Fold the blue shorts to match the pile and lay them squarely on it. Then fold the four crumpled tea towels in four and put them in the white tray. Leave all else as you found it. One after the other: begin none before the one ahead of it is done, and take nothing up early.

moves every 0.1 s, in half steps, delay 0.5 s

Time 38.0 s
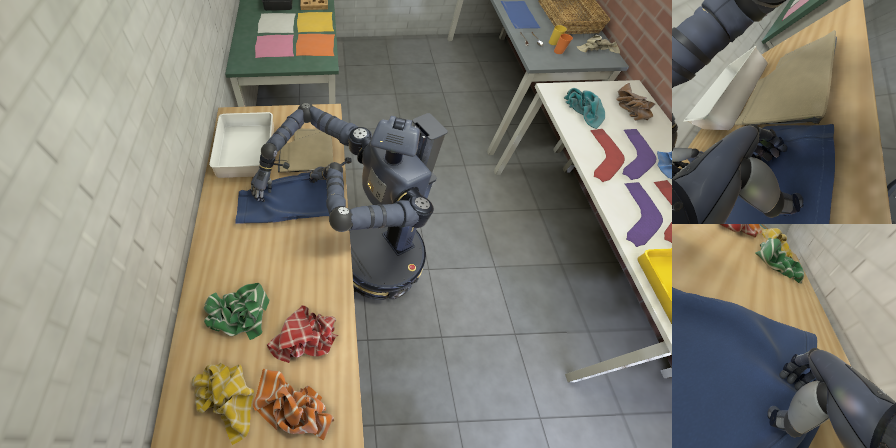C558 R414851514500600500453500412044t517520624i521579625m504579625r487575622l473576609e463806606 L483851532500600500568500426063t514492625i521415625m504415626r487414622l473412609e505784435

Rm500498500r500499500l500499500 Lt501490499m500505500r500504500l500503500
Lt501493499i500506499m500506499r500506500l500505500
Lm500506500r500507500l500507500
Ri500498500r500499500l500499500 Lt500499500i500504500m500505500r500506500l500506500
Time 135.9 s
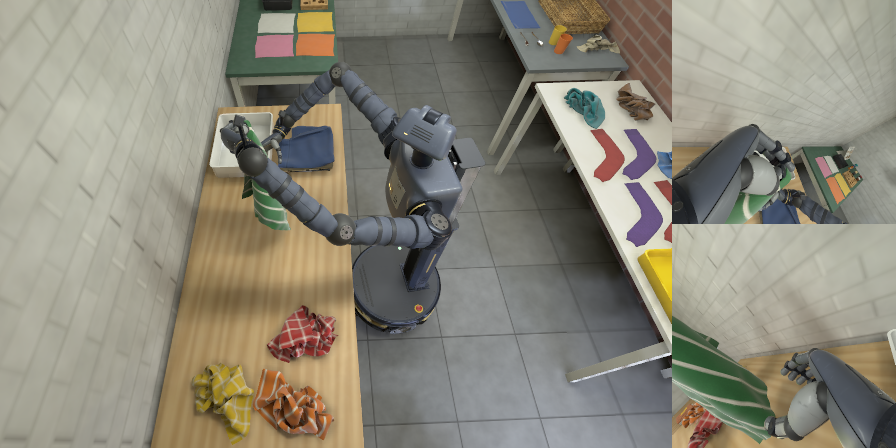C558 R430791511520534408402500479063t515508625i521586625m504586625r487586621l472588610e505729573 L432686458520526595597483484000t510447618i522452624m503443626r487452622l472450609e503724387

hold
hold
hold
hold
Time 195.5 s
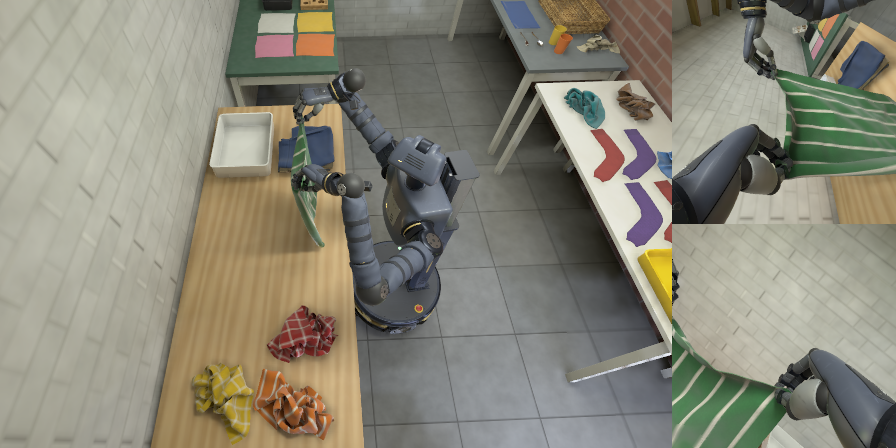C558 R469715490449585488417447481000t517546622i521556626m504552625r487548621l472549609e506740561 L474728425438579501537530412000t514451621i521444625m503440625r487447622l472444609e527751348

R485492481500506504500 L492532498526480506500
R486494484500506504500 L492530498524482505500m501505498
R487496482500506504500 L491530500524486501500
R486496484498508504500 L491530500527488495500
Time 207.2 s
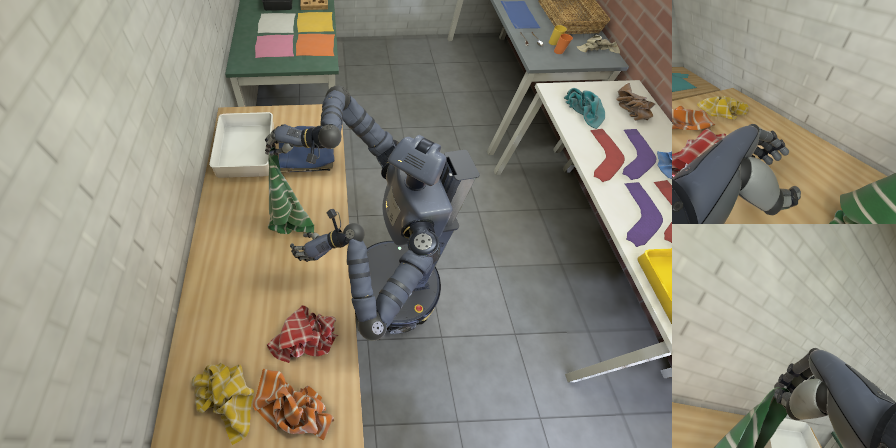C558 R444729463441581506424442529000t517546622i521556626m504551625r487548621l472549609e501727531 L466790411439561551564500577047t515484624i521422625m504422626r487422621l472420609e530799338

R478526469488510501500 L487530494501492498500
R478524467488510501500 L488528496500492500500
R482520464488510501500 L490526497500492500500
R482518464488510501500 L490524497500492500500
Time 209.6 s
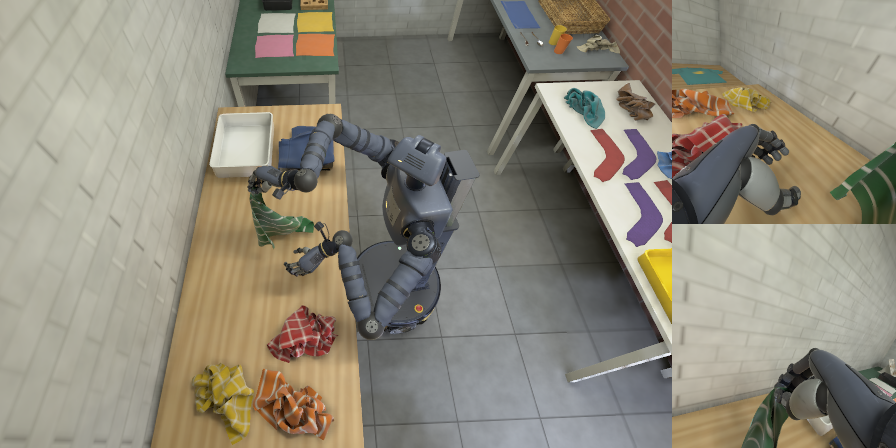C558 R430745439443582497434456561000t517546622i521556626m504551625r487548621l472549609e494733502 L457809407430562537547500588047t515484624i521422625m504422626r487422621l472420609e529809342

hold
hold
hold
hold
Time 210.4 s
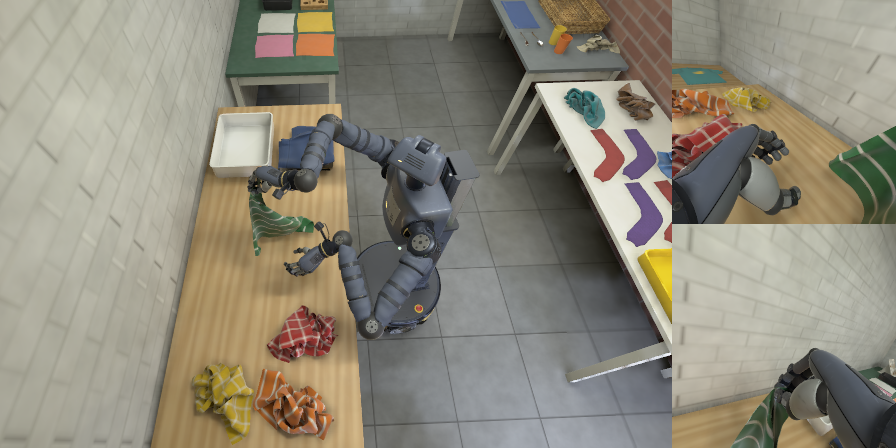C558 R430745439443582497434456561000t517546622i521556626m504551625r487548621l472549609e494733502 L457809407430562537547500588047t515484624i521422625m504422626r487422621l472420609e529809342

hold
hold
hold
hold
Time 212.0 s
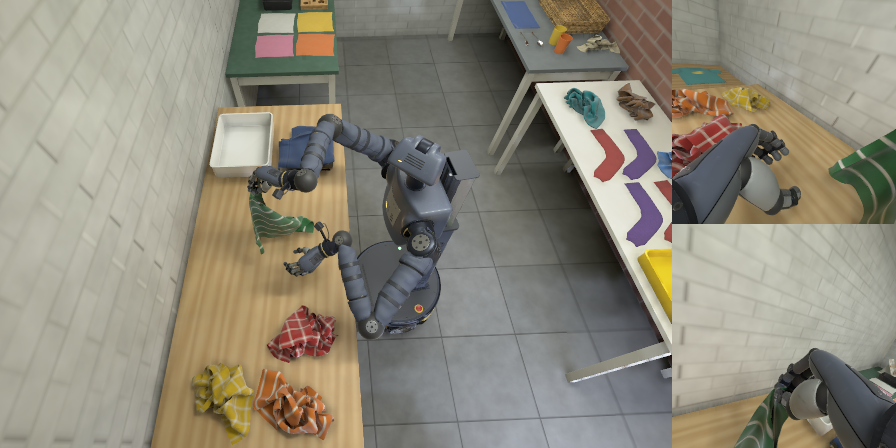C558 R430745439443582497434456561000t517546622i521556626m504551625r487548621l472549609e494733502 L456810407431562538549500587047t515484624i521422625m504422626r487422621l472420609e530810342

L458508517503526504500
L461504521501518503500
L463502524502510501500
L465502530e469496522
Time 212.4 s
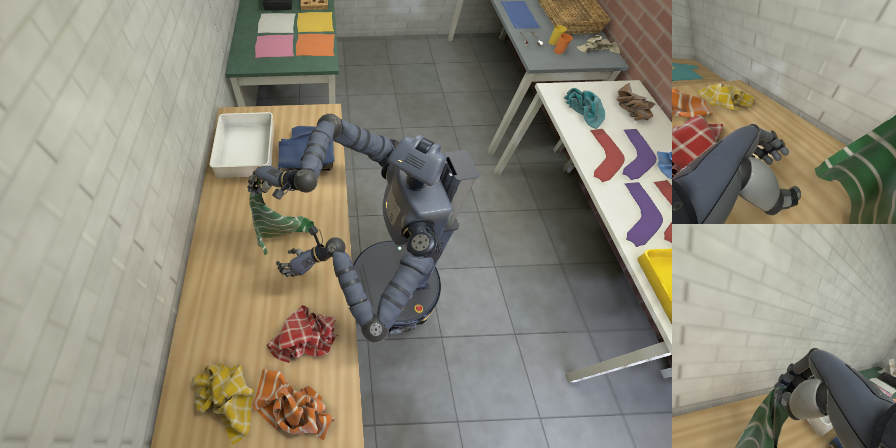C558 R430745439443582497434456561000t517546622i521556626m504551625r487548621l472549609e494733502 L448812409437559550562500579047t515484624i521422625m504422626r487422621l472420609e533810340

L467502530500502500500e467498526
L469500531
L471500532
L473500536
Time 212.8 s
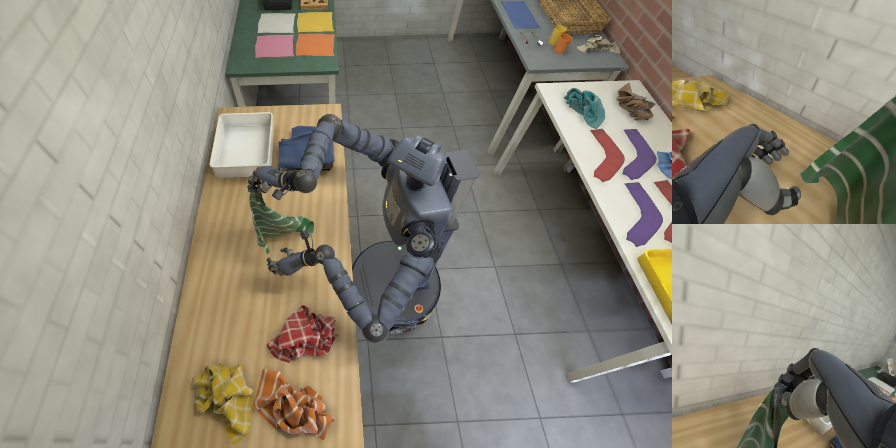C558 R430745439443582498435456562000t517546622i521556626m504551625r487548621l472549609e494733502 L440814413444558560573500568047t515484624i521422625m504422626r487422621l472420609e531811341

L476500535
L480500530
L487500522
L495500511
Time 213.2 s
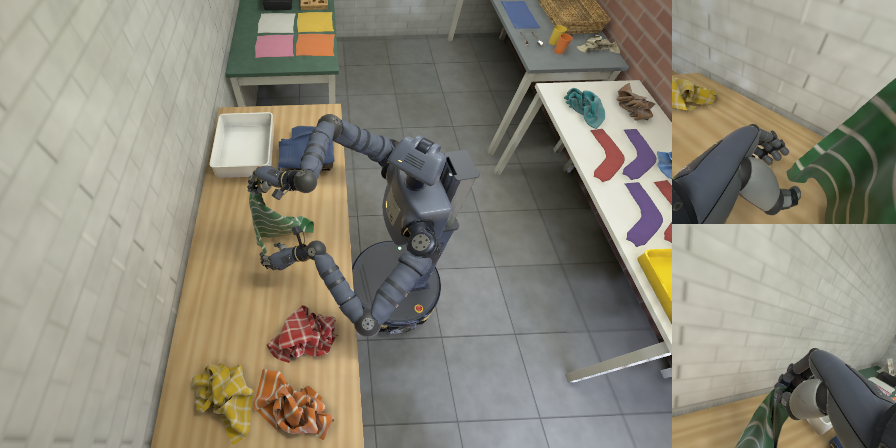C558 R430745439443582498435456562000t517546622i521556626m504551625r487548621l472549609e494733502 L432814421445557561574499567047t515484624i521422625m504422626r487422621l472420609e524811348

hold
hold
hold
hold
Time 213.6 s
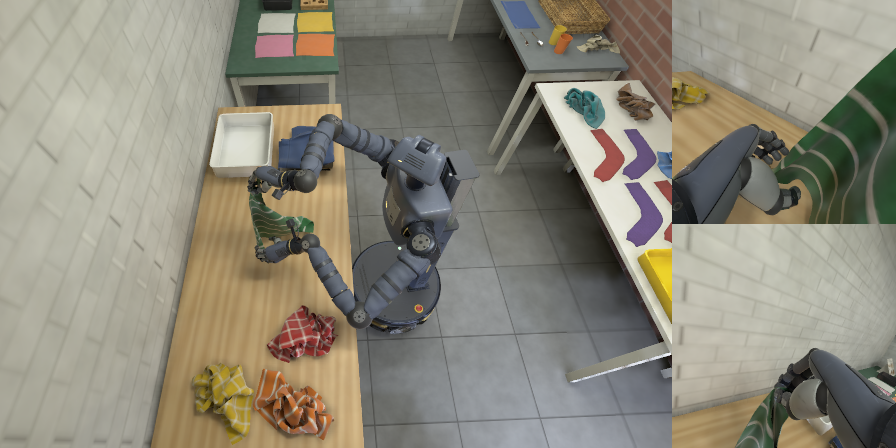C558 R430745439443582498435456562000t517546622i521556626m504551625r487548621l472549609e494733502 L427814427445557561574500567047t515484624i521422625m504422626r487422621l472420609e519812354

hold
hold
hold
hold
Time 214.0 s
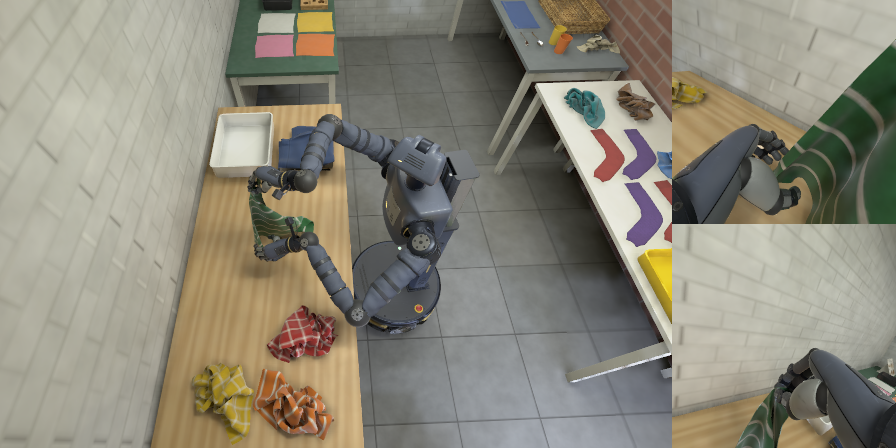C558 R430745439443582498435456562000t517546622i521556626m504551625r487548621l472549609e494733502 L427814427445557561574500567047t515484624i521422625m504422626r487422621l472420609e518812354

hold
hold
Lt500497500i500503500m500503500r500502500l500503500
Lt501494500m500502500r500506500l500506500
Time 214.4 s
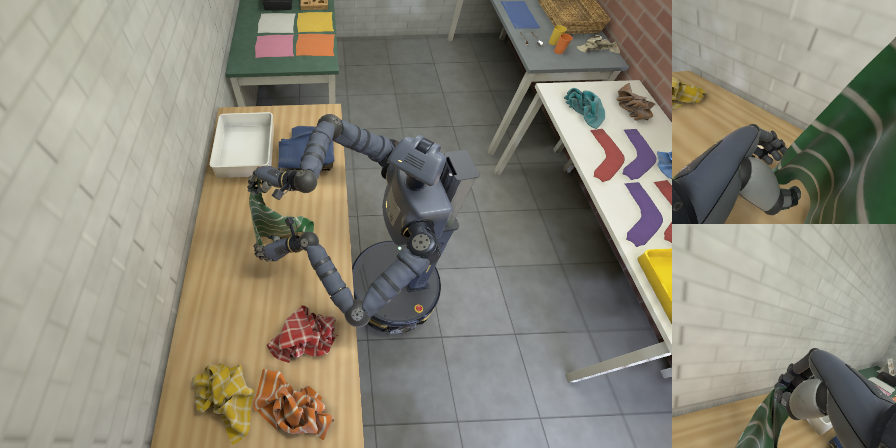C558 R430745439443582498435456562000t517546622i521556626m504551625r487548621l472549609e494733502 L427814427445557561574500567047t515484624i521422625m504422626r487422621l472420609e518812354

Lt500498500i500502500m500502500r500501500l500502500
Lt500493499i500504499m500502499r500506500l500505500
Lt500499500i500502500m500502500r500502500l500502500
Lt500497500i500505500m500505500r500504500l500504500
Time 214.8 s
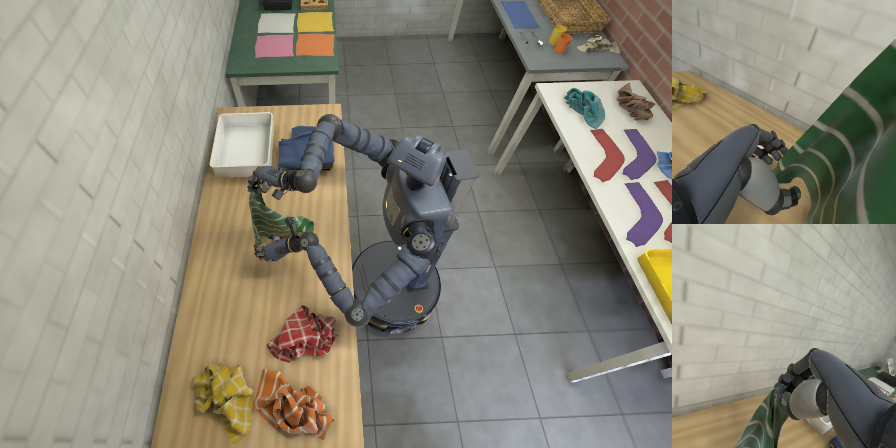C558 R430745439443582498435456562000t517546622i521556626m504551625r487548621l472549609e494733502 L427814427445557561574500567047t515484624i521422625m504422626r487422621l472420609e518812354

Lt500502500i500500501m500501500r500503500
Lt500492499i500504499m500502499r500502500
Lt500500501i500501500m500502500
Lt500495499i500504499m500502500
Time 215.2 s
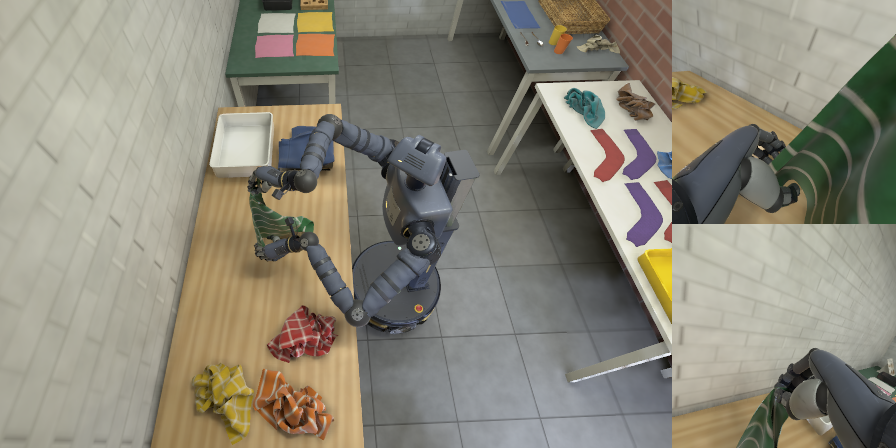C558 R430745439443582498435456562000t517546622i521556626m504551625r487548621l472549609e494733502 L427814427445557561574500567036t515478624i521427625m504426625r487428621l472426609e518812354

Lt500501501i500500501m500500501r500501500l500502500
Lt500497500i500504500m500505500r500504500l500504500
Lt500494499i500502500m500502500r500505500l500505500
Lt500499500i500502500r500501500l500502500
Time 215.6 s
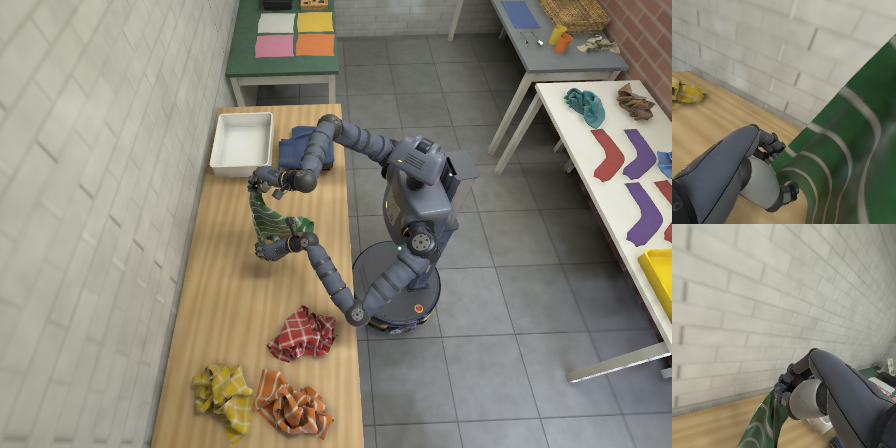C558 R430745439443582498435456562000t517546622i521556626m504551625r487548621l472549609e494733502 L427814427445557561574500567030t515474624i521430625m504428625r487430621l472428609e518812354

Lt500496499i500503499m500501499r500505500l500505500
Lt501490498i500506499m500503499r500504500
Lt500498500i500504500m500504500r500504500l500503500
Lt500500501r500501500
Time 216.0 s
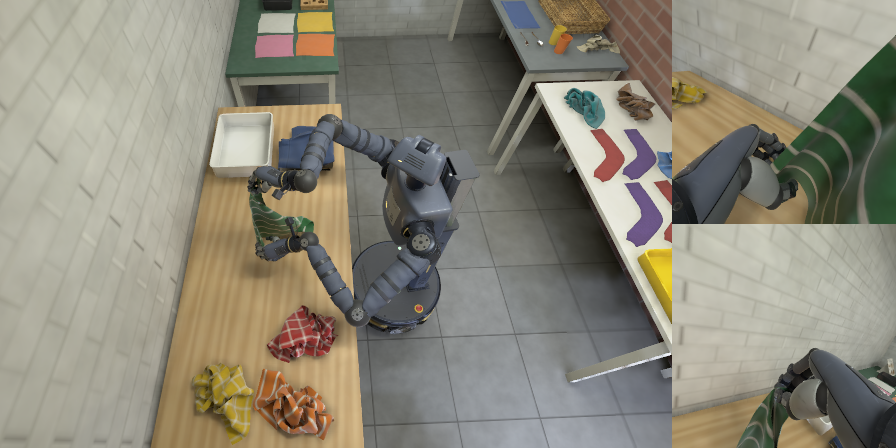C558 R430745439443582498435456562000t517546622i521556626m504551625r487548621l472549609e494733502 L427814427445557561574500567025t515473624i521433625m504432625r487433621l472431609e518812354

Lm500503501
Lt500495499i500503499m500501500r500503500l500503500
Lt500500501i500501500m500501500r500502500l500502500
Lt500497500i500504500m500505500r500503500l500503500
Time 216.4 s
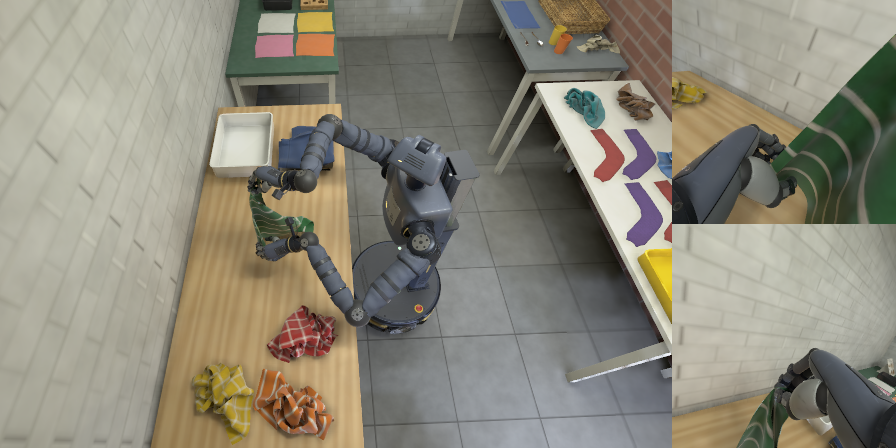C558 R430745439443582498435456562000t517546622i521556626m504551625r487548621l472549609e494733502 L427814427445557561574500567014t516465623i521438625m504434624r487437621l472436609e518812354

hold
Lt500499500i500501500m500502500r500502500l500502500
Lt500492498i500503499m500501499r500504500l500504500
Lt499500500i500500501m500501500r500501500l501500500
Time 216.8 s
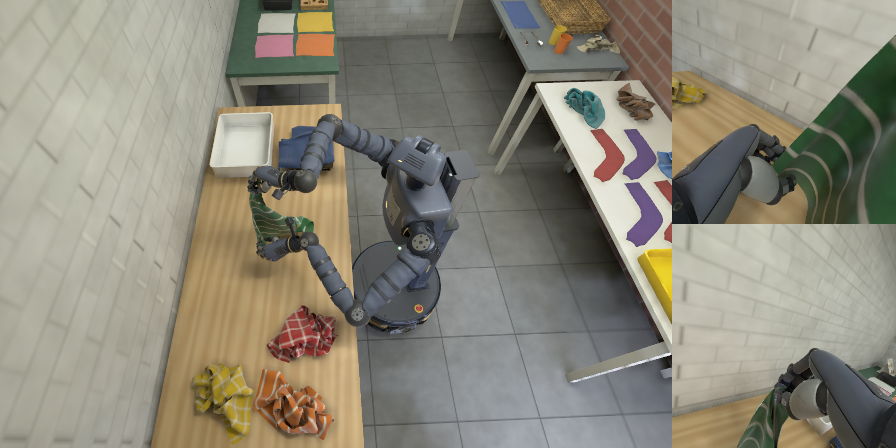C558 R430745439443582498435456562000t517546622i521556626m504551625r487548621l472549609e494733502 L427814427445557561574500567012t515465623i521439625m504437625r487439622l472438609e518812354

Lt500496499i500502500m500502500r500504500l500504500
Lt500503501i500500501m500500501r500502500l500502500
Lt500498501i500505500m500505500r500505500l500505500
Lr500505500l500505500
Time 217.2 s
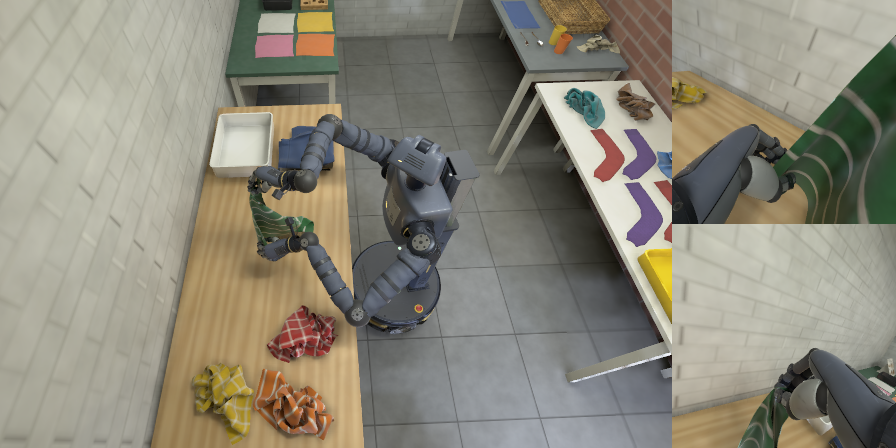C558 R430745439443582498435456562000t517546622i521556626m504551625r487548621l472549609e494733502 L427814427445557561574500567006t515462623i521442625m504441625r487443622l472441609e518812354

Lt500496501i500506500m500505500r500505500l500505500
Lt500495500i500506499m500505500r500505500l500505500
Lt500494500i500506499m500505500r500504500l500504500
Lt500493499i500506498m500505500
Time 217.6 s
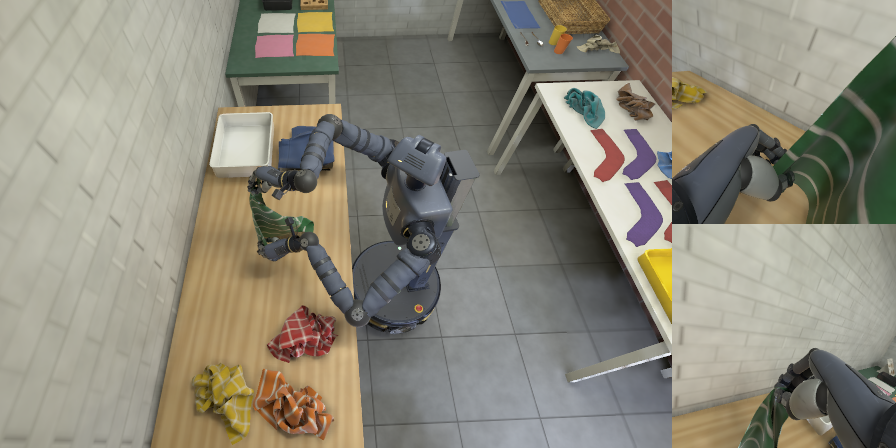C558 R430745439443582498435456562000t517546622i521556626m504551625r487548621l472549609e494733502 L427814427445557561574500567006t515463624i521443626m504442625r487445622l472443609e518812354

hold
Lt501484494i498510496m500504497
Lt503473489i498515494m501507496
Lt504467484i497518492m501509495
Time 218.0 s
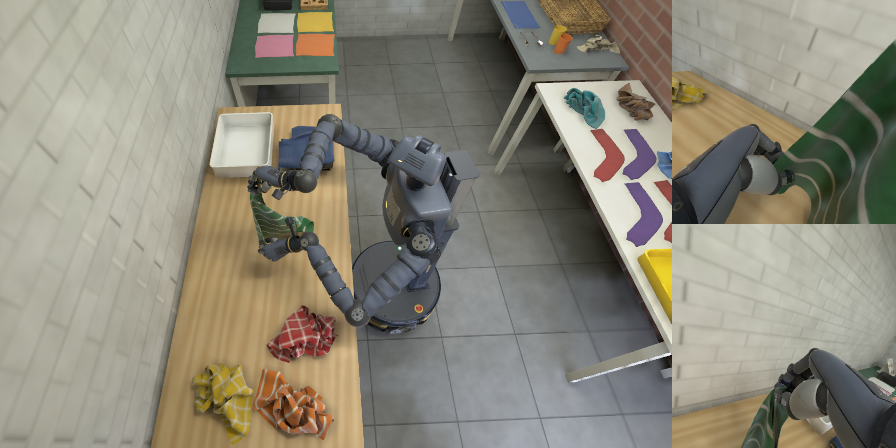C558 R430745439443582498435456562000t517546622i521556626m504551625r487548621l472549609e494733502 L427814427445557561574500567000t515461626i522447626m504449626r487452622l472450609e518812354

Li497518492
hold
Lt504470486
hold
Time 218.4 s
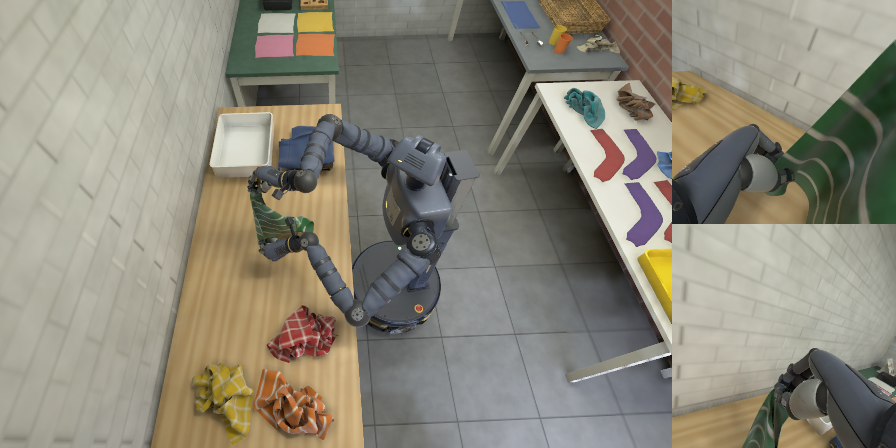C558 R430745439443582498435456562000t517546622i521556626m504551625r487548621l472549609e494733502 L427814427445557561574500567000t514458625i523449626m504449626r487453622l472451609e518812354

hold
hold
hold
hold
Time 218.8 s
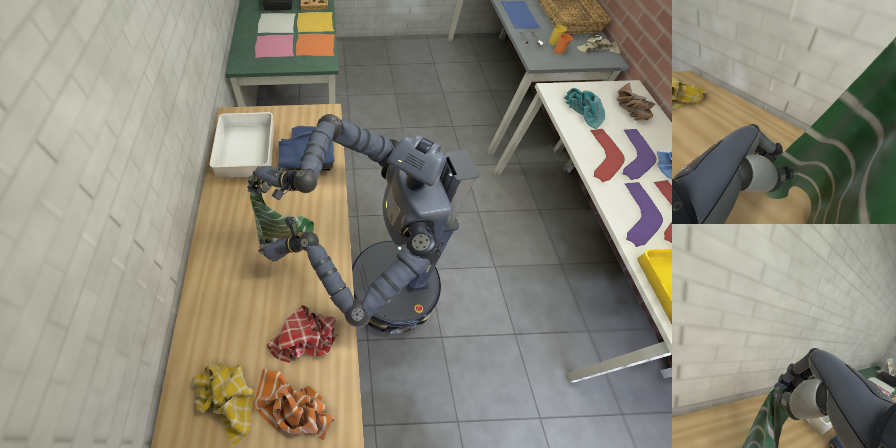C558 R430745439443582498435456562000t517546622i521556626m504551625r487548621l472549609e494733502 L427814427445557561574500567000t514456625i524450626m504449626r487453622l472451609e518812354

R502494510502496501500 L505488494496502504500
R504488520504492500500 L509474487490504506500e504476484
R506480532506488501500 L516456477483506507500
R510476538509484500500 L520446470479508510500
R511474541511482501500 L522442469478510513500
R513474542511482501500 L523440471478512513500
R513474542511480501500 L524440474476512513500
R514476543511480501500e515490563 L525438477476510513500e518458473
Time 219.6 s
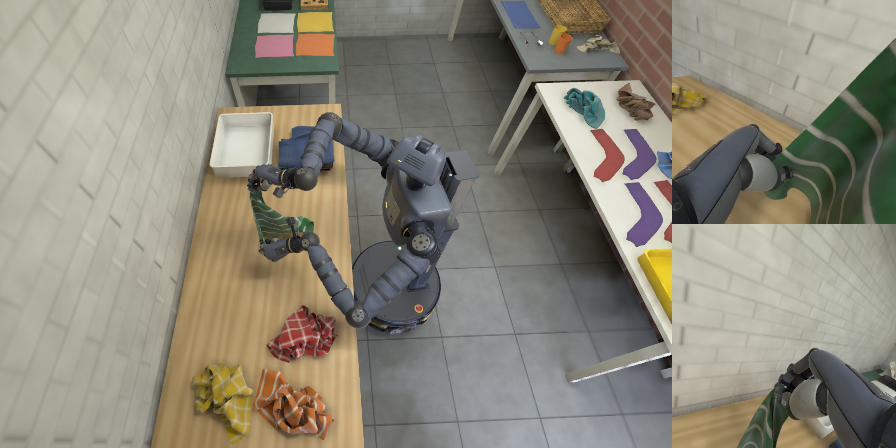C558 R430743443443582497432454557000t517546622i521556626m504551625r487548621l472549609e494732507 L429809424444559558576507565000t514456625i524450626m504449626r487453622l472451609e520808351

R516476544511482501500 L526438484476510513500e517458475
R519476543511482501500 L528438489476510513500e515458479
R520478541511480501500 L528436494477512511500
R520478541511482501500 L527436500477512511500
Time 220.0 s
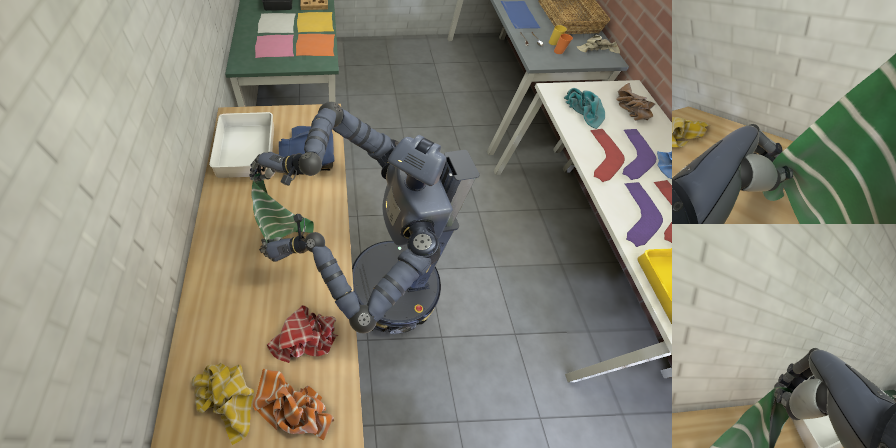C558 R432738451442582496426450545000t517546622i521556626m504551625r487548621l472549609e495730521 L433798418443563553579523557000t514456625i524450626m504449626r487453622l472451609e524801344

R522478542510484503500 L527436504479510510500
R523478543508484502500 L527436504480510508500
R528478543507484504500 L529434505481512506500
R529478541507484504500 L530434506483512507500
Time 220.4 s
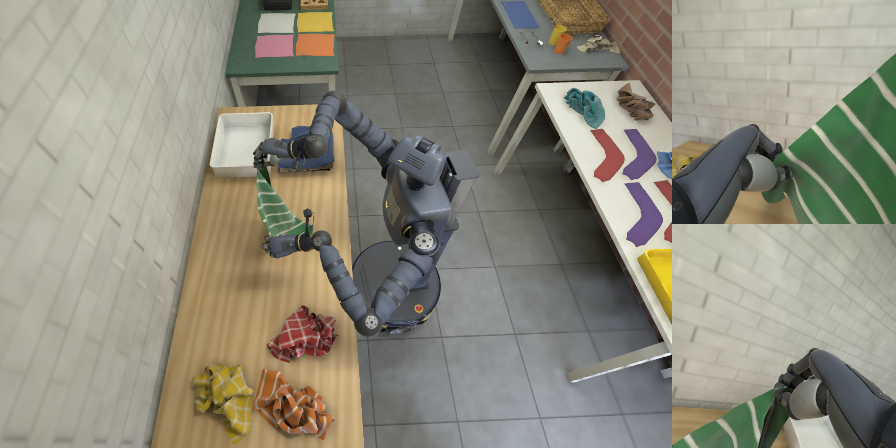C558 R436733461442582494421446528000t517546622i521556626m504551625r487548621l472549609e499729534 L440783415441567545580541544000t514456625i524450626m504449626r487453622l472451609e527792339

R530480542508484502500 L530436506483510507500e505458498
R531480540508484502500 L530438508481510506500e505456498
R534482539507484504500 L530438508480510508500e507456499
R535482538507484504500 L531438509480512508500
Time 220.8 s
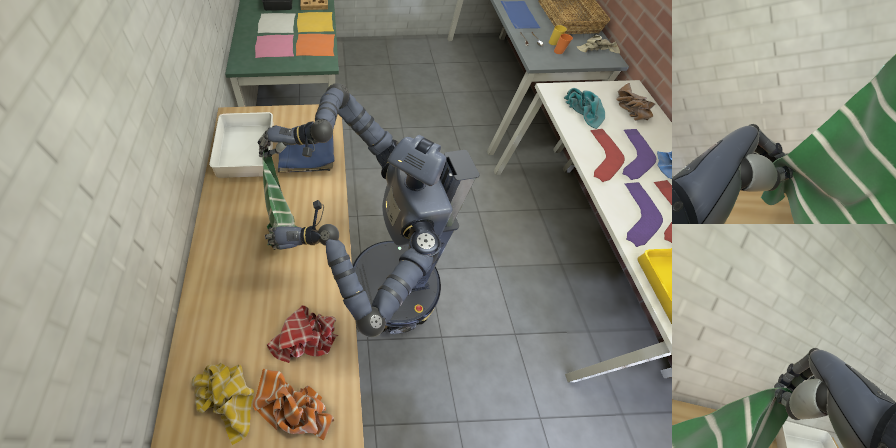C558 R440729469442581493419443516000t517546622i521556626m504551625r487548621l472549609e503731546 L444771415440569540580551532000t514456624i524450626m503449626r487453622l472451609e528784338

R535484538508484502500 L533438510481512506500
R537486534508484502500e529514541 L533438510483510507500
R538490532507484504500 L536440509482510509500t505472486
R538490532507486504500 L538440510481510506500
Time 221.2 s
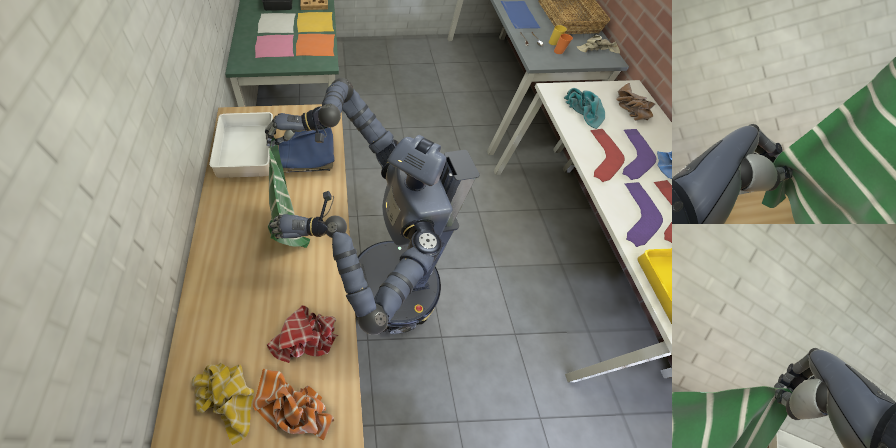C558 R448724478441580490420440501000t517546622i521556626m504551625r487548621l472549609e507734557 L452756417439572534579559516000t513456624i524450626m503448626r487453622l472451609e529774338

R539492529505490503500 L538442510482506505500
R540494527504494502500 L539444511485500504500
R541494525501496503500i498482492 L542446510486498502500
R542494523499496502500 L546446512487496500500
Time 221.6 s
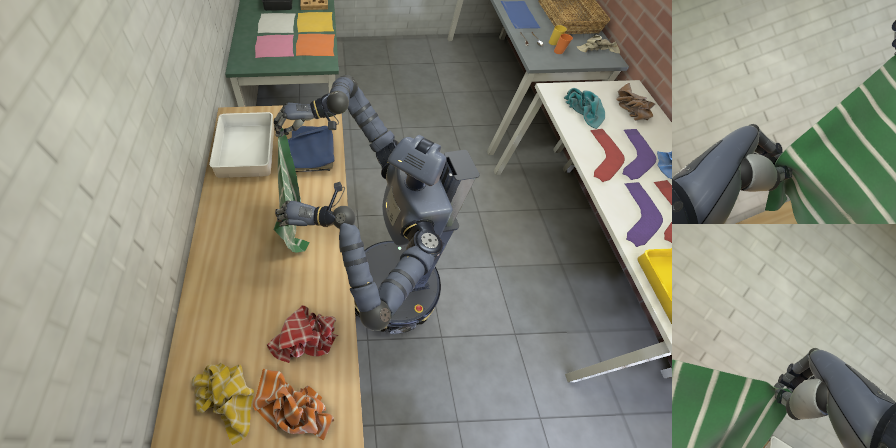C558 R456721486440579487422439488000t517546622i521556626m504551625r487548621l472549609e513737566 L459743419438573529576565502000t513455624i524450626m503448626r487453622l472451609e530767339

R545496522499498502500 L547448514487496500500e509442522
R545498522499498502500 L545450513487496500500
R537498516 L538460510489496499500
R526500511500500500500 L527472504491498500500
